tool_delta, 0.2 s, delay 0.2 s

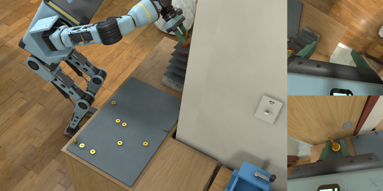R 228 1085 1327, 60 68 -41, -56 0 -83, 31. L 172 1013 1580, 0 100 0, 29 0 96, 110. Base. Camera 2143, 2 75 66, 100 -2 0

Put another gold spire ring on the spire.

R495500490 L500500500
